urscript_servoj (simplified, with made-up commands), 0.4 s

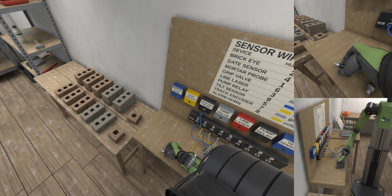R joints -26 25 83 -14 78, 337 -341 835, 36 36 -86, 67 -74 -3, 15, tips 15 26 124, 15 68 125, 7 44 74, -10 40 66. Torso joints 918. Base. Head -34 46. Camera 115 -45 1674, 58 -39 -72, -56 -83 0
servoj([-0.4492, 0.4414, 1.4445, -0.2528, 1.3700])
rq_move(215)
set_thumb([0.015, 0.026, 0.124])
set_index([0.015, 0.068, 0.125])
set_middle([0.007, 0.044, 0.074])
set_ring([-0.010, 0.040, 0.066])
set_torso([0.918])
set_base([0.000, 0.000, 0.0000])
set_head([-0.5989, 0.8001])

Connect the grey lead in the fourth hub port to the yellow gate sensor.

servoj([-0.4487, 0.4380, 1.4436, -0.2552, 1.3686])
rq_move(237)
set_thumb([0.015, 0.033, 0.125])
set_index([0.016, 0.063, 0.125])
set_ring([-0.010, 0.040, 0.065])
set_base([0.000, 0.000, 0.0003])
